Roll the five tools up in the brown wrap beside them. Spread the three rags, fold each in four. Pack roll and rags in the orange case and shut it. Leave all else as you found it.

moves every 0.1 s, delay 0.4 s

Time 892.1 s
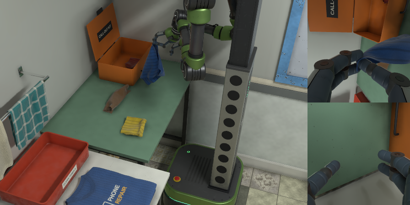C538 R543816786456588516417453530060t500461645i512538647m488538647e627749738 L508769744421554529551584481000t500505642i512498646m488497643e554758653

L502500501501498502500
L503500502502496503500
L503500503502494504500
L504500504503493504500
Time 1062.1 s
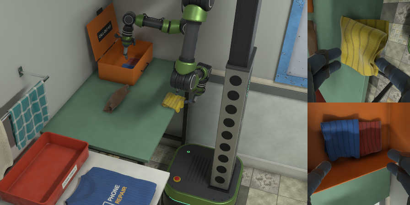C538 R469802780507589544532456584089t500446646i512553646m488553647e556751762 L547836705434571524566571476058t500538646i512463647m488463647e539751623

L500487500498500496500
L500490500
L500494500
hold
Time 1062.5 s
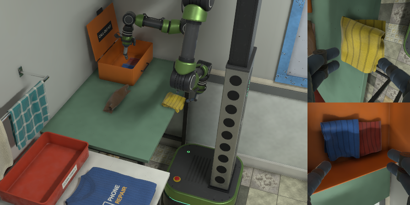C538 R469802780507589544532456584089t500446646i512553646m488553647e556751762 L549833704437574524569568475061t500540646i512462647m488462647e539750622

L501499500500500500500
hold
hold
Rt500505500i500495500m500495500 L496494501500500499500t500504500i500495500m500495500
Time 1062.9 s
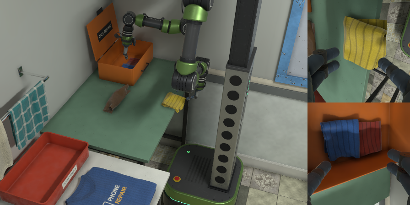C538 R469802780507589544532456584089t500446646i512553646m488553647e556751762 L548829704439576522572564473061t500540646i512462647m488462647e540750620

L491489502499500498500
Ri500495500m500495500 L486484502499500498500
Rt500505500i500495500m500496500 L484482502499500498500m500499500
Rt500501500i500499500m500499500 L483482502499500498500
L482483501499500498500
